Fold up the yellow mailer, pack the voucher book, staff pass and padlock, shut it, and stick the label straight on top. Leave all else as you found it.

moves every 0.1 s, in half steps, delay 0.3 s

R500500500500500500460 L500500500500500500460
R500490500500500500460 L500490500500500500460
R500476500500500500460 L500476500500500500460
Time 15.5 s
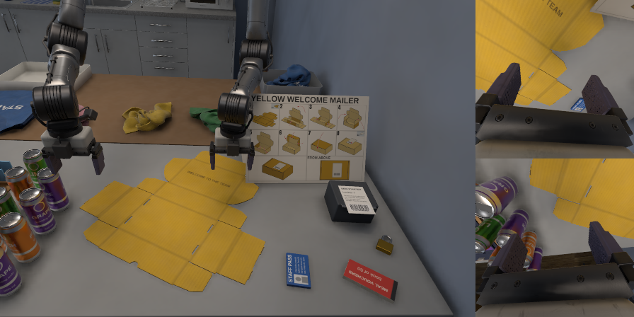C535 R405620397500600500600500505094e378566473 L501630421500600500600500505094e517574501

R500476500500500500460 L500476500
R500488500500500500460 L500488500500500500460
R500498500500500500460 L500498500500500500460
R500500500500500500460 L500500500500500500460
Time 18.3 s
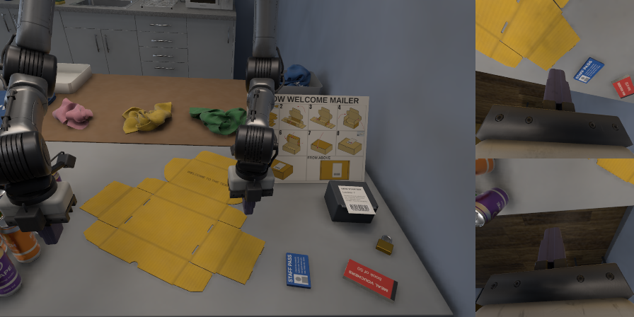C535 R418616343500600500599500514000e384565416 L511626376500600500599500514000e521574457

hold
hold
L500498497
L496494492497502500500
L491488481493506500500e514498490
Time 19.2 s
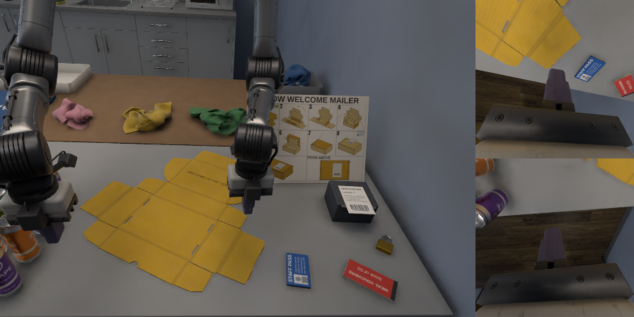C535 R419616343500600500599500514000e384566417 L510625375500600498599500512000e521574457

L464464462483522500500e553484464
L460466469483526500500e557478462
L458472483486528500500e562474461
L462478495487528501500e568468460
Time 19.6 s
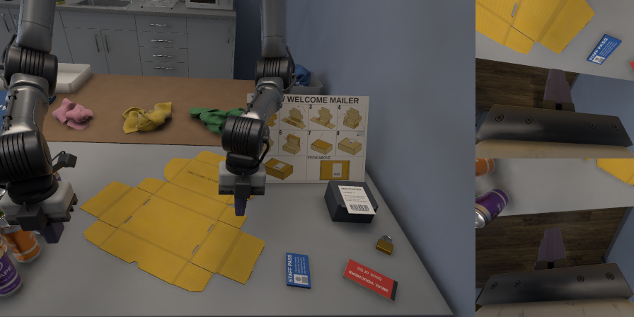C535 R419616343500600500599500514000e384566417 L504618365500599485600500499000e532571449

L471490509493528500500e571466462
L481500523497526500500e573460464
L492510539501524498500e573456466
L504518550506522499500e573452471
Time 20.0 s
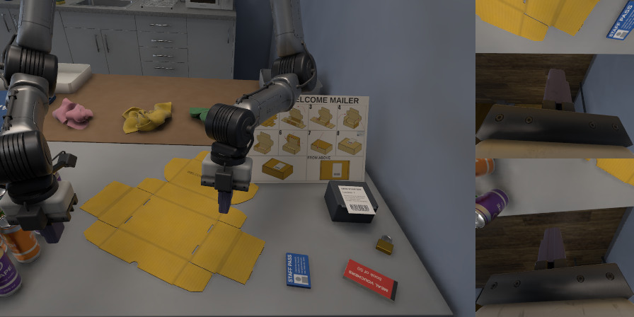C535 R419616343500600500599500514000e384565417 L497613362498597476598498482000e542567443

L520526558510518497500e569450476
L532530565514514498500e566450481
L543532570515512496500e562450485
L550530570518508496500e557452489
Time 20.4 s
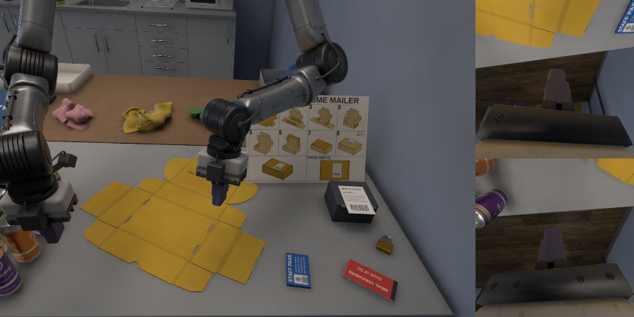C535 R419616343500600500599500514000e384566417 L495615371494597478593497464000e560556435

L553526567518504496500e550456492
L552522562518500496500e543460494
L548518557515500496500e537466497
L541514546512500497500e528472498
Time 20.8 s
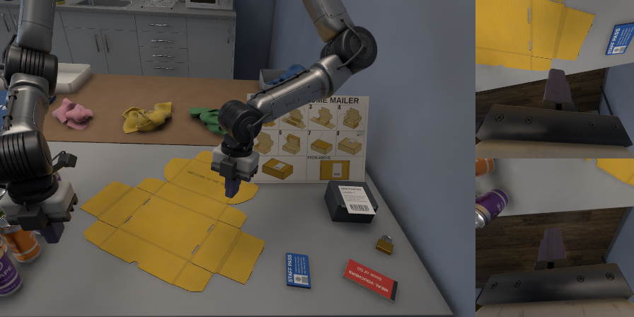C535 R419616343500600500599500514000e384565417 L504621385497599488590498457000e571546432

L532510535510498497500e520478500
L519504521507498497500e512486501
L509502511e504494501
hold
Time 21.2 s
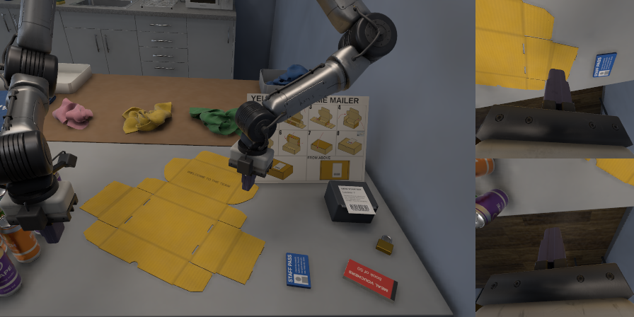C535 R419616343500600500599500514000e384566417 L514625395499600498590500457000e577540432

hold
hold
R500502503
R500508514499504502500
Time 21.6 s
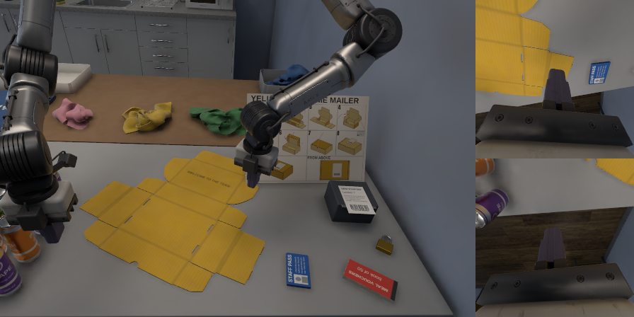C535 R419616343500600500599500514000e384565417 L515625398500600500591500458000e578539432

R501516533498508506500e488510523
R504528560499514509500e479514539
R507538583497518510500e472516556
R512544610495522511500e466516574
R516544632493524510500e459514584
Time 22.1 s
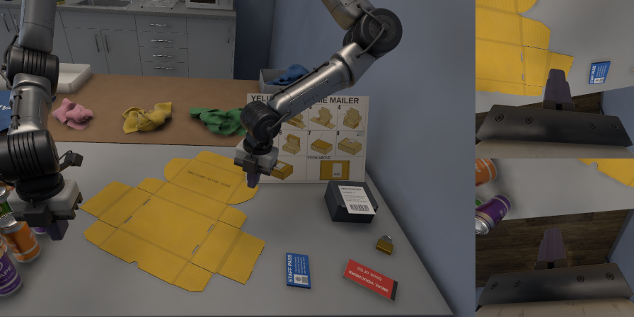C535 R419618347497600499599503510000e383566419 L515625397500600500591500458000e578540432

R522540651494528505500e455512593
R526532666494528501500e455506598
R531522677497528498500e456498599
R531510680499528492500e456490596
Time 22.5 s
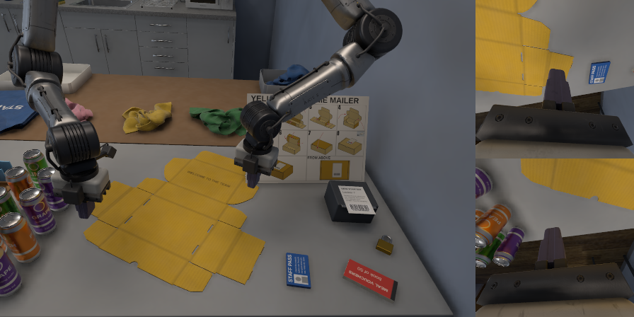C535 R422628375490599496599510491000e374570438 L515625397500600500591500458000e578540432

R529500673501528488500e459486589
R525490658504526488500e461484578
R523482637505524489500e469482564
R518480606506518492500e477484550
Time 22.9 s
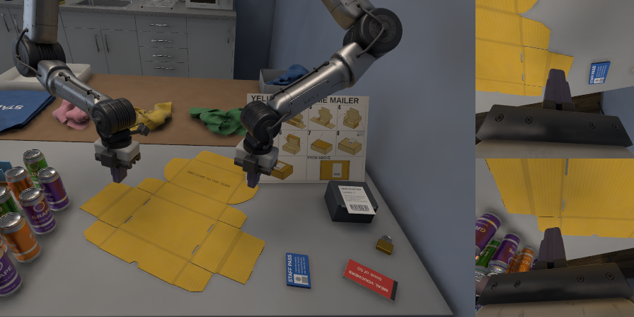C535 R428630407492600495596506474000e367570453 L515625398500600500591500458000e578539432

R512484573505512493500e484488533 L501500498
R506492539503506495500e490494517
hold
hold
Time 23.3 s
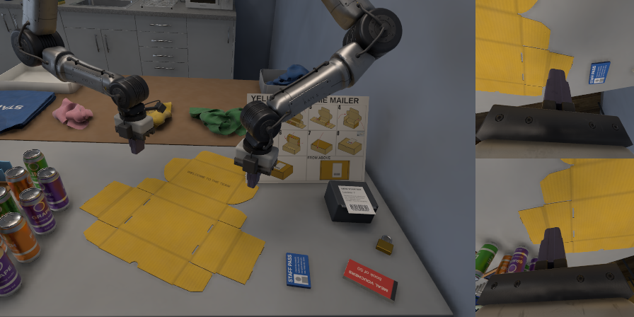C535 R432627433499600499592501460000e360566467 L515625398500600500591500458000e578539432

R500500500
hold
hold
hold
R500506500 L500506500
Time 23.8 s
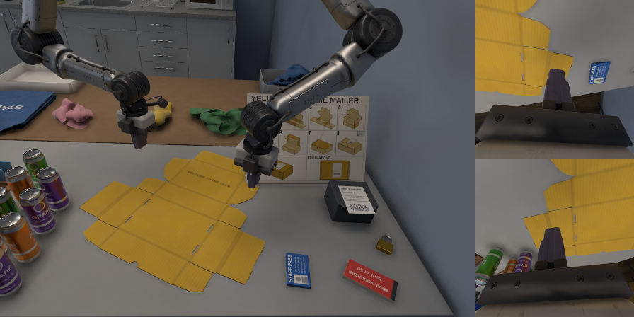C535 R432626436500600500591500458000e359565469 L516625397500600500591500458000e578540432

R500518500e501518498 L500518500e500516500
R500532500e501534498 L500532500e501532498
R500544500e500546500 L499544502e500544500
R500554500e503546500 L500552500e497548500
R500554500e503546500 L500554500e496550502
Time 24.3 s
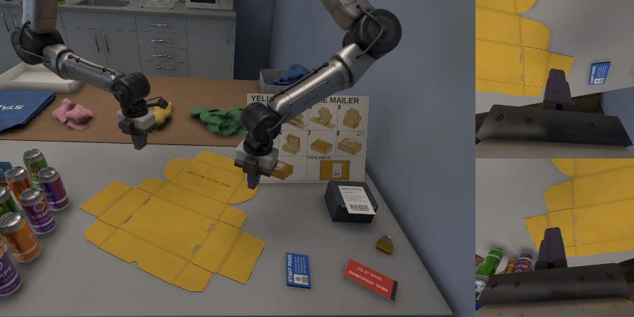C535 R433628436500600500591500458000e359566469 L516627397500600500591500458000e578541432

R498548499e502544501 L500548500e499546502
R500542500e500544500 L500544500e500544500
R500542500e500544500 L500542500e501542498
R500544500e500544500 L500544500e500544500
